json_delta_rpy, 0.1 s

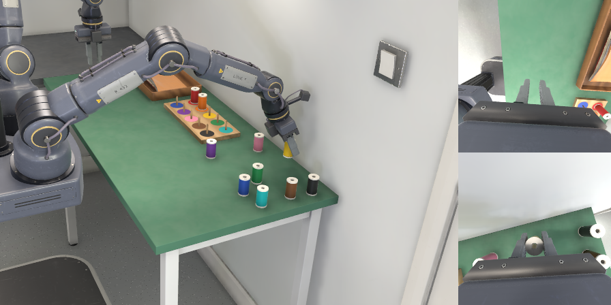R 726 -311 848, 43 -7 -90, -17 -99 0, 29. L 351 349 933, 0 0 -100, 100 0 0, 20. Base. Camera -162 -1472 1617, 44 76 -48, 88 -48 6

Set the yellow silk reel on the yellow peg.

{"right": {"position": {"x": -1.5, "y": 9.4, "z": 9.6}, "rotation": {"roll": 0.0, "pitch": 0.0, "yaw": 0.9}, "grip": 0.21}}
